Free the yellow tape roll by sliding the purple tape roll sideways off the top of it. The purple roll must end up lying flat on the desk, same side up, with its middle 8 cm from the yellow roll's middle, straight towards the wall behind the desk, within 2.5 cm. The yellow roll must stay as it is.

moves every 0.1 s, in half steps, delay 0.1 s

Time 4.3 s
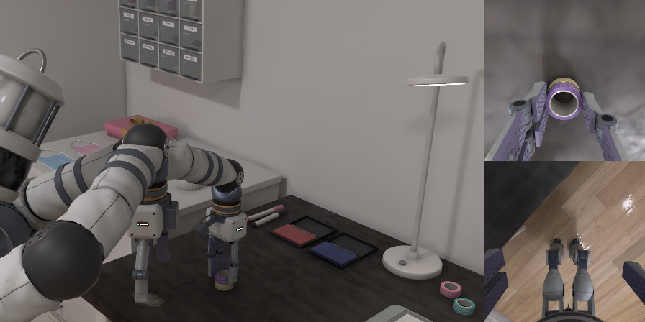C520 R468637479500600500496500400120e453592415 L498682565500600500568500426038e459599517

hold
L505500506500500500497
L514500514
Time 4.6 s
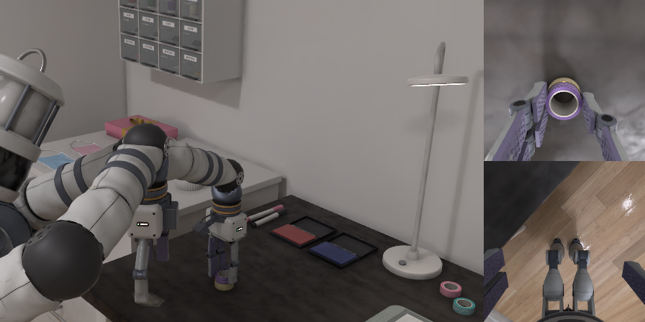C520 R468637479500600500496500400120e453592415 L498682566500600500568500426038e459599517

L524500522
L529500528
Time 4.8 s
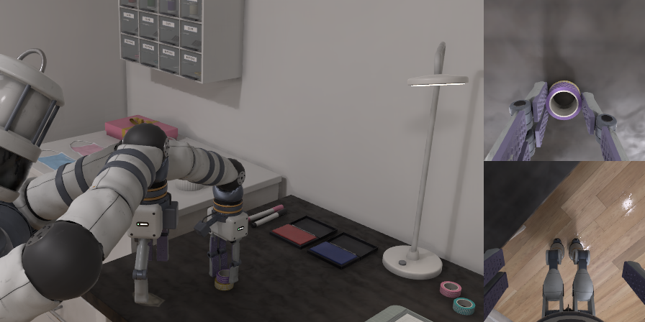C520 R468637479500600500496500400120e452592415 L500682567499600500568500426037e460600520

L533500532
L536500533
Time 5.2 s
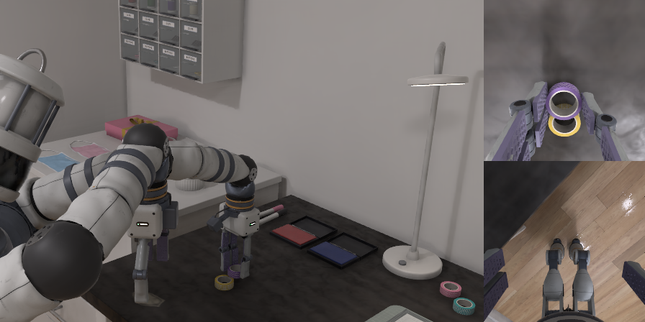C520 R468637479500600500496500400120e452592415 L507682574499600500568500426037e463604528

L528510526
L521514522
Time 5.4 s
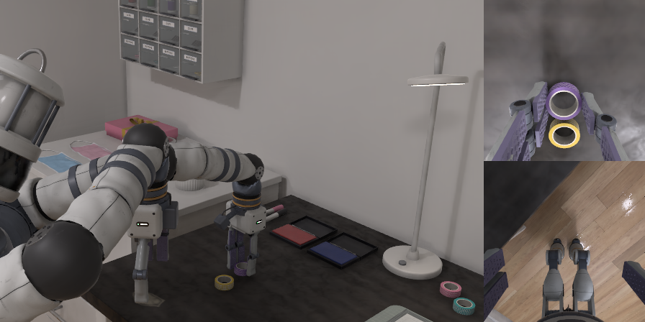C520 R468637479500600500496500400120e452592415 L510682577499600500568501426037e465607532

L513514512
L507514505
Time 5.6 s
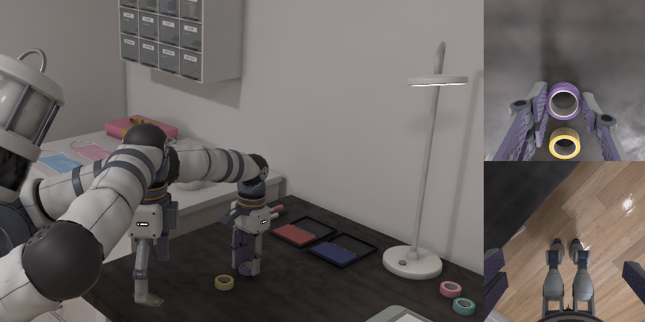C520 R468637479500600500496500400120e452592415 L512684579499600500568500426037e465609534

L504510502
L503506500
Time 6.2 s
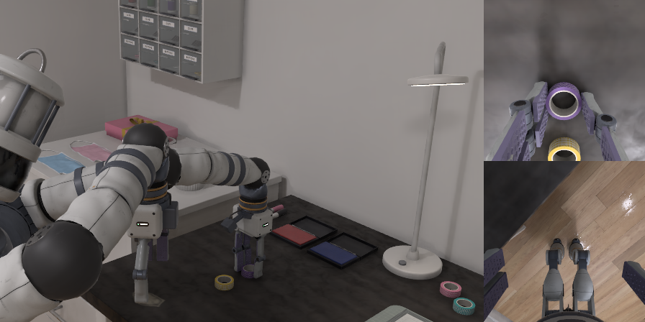C520 R468637479500600500496500400120e453592415 L513686579500600500568500426037e466609535

hold
hold
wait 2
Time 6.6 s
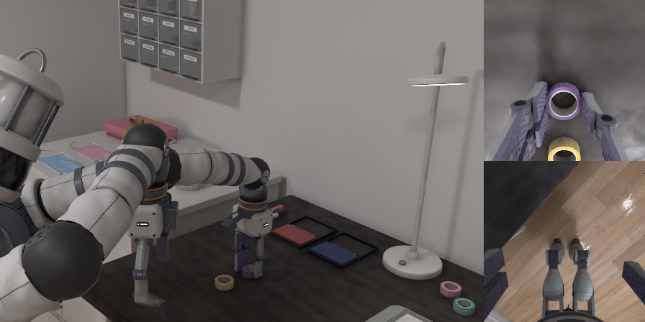C520 R468637479500600500496500400120e453593415 L513686579500600500568500426045e466610535

hold
L500496500500500500517
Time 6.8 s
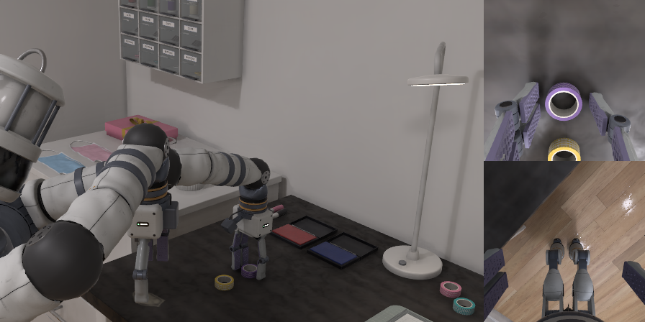C520 R468637479500600500496500400120e453592415 L513686579500600500568500426057e466610535

L499482498
L497462497500500500540e494484490
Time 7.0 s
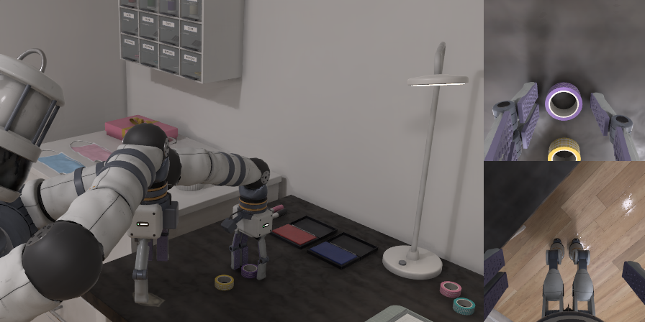C520 R468637479500600500496500400120e453592415 L513686579500600500568500426074e465609534

L491436492e489472481
L484420485500500500536e482458476
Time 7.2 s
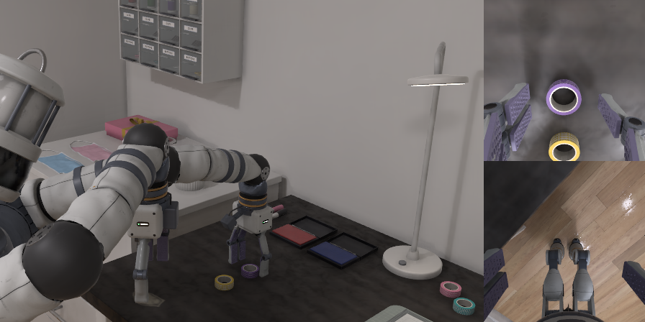C520 R468637479500600500496500400120e452592415 L512681579500600500568500426095e464606533

L472418474
L463424466
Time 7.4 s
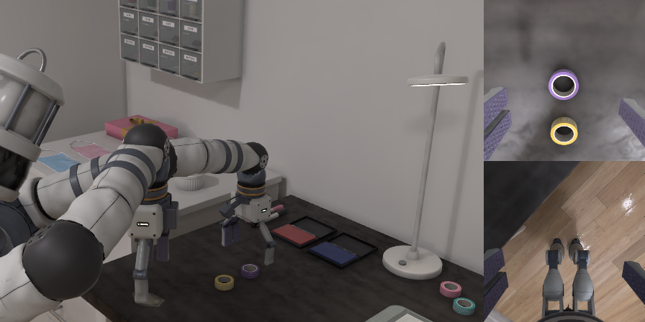C520 R468637479500600500496500400120e453592415 L510672577501600500568500426120e462601529

L460442463
L464462467
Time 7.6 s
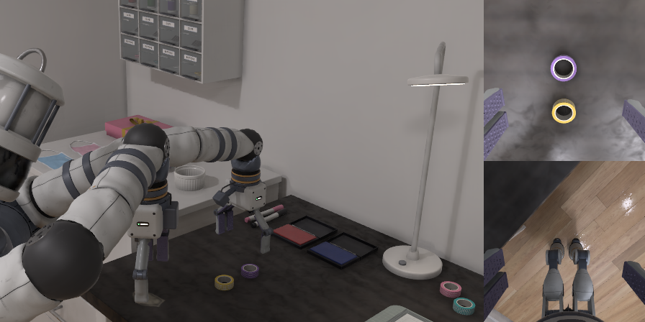C520 R468637479500600500496500400120e453592415 L507665573501600500568499426120e458595524

L478482480
L491494492
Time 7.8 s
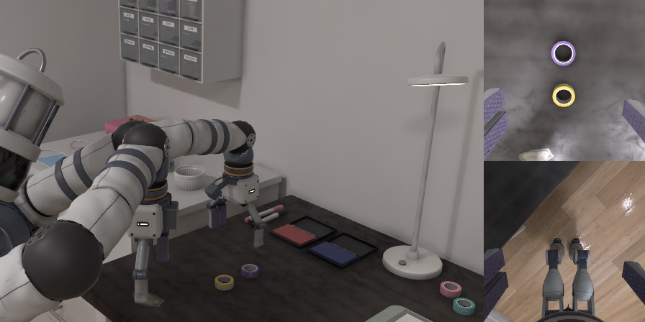C520 R468637479500600500496500400120e453592415 L503661570501600500568499426120e456593521

hold
L500500500
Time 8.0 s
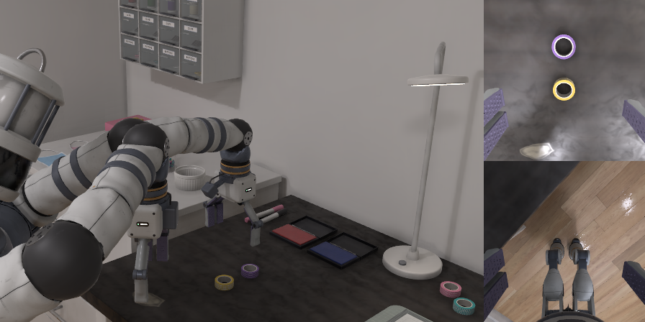C520 R468637479500600500496500400120e453592415 L503661570501600500568500426120e456593521

hold
hold
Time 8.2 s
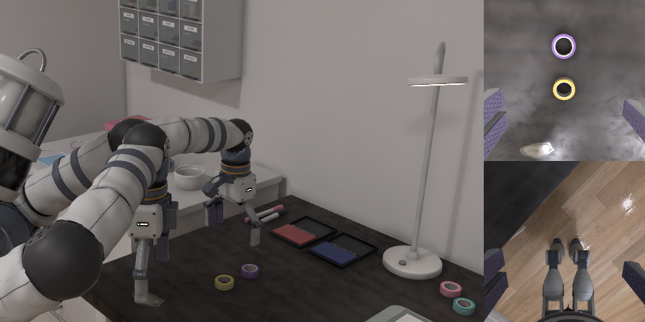C520 R468637479500600500496500400120e453592415 L503661570500600500568500426120e456593521

hold
hold
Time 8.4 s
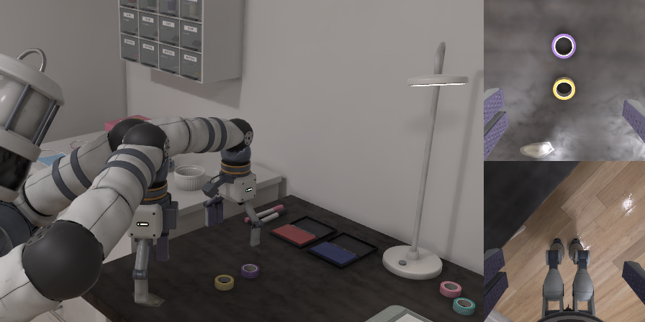C520 R468637479500600500496500400120e452592415 L503661570500600500568500426120e456593521

hold
hold
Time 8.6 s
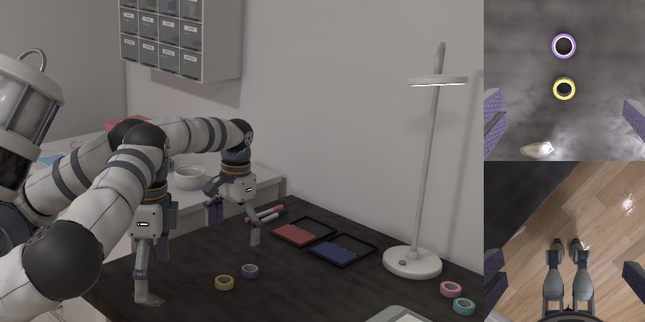C520 R468637479500600500496500400120e452592415 L503661570500600500568500426120e456593521

hold
hold
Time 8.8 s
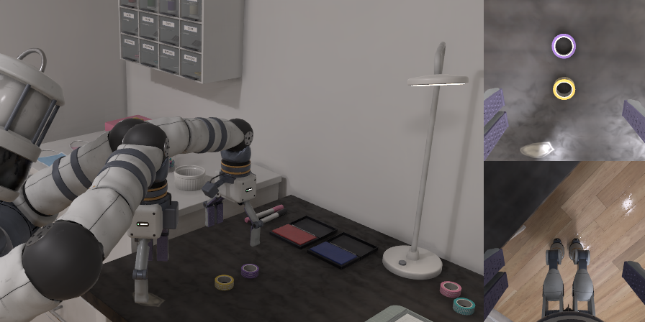C520 R468637479500600500496500400120e453592415 L503661570500600500568500426120e456593521

done
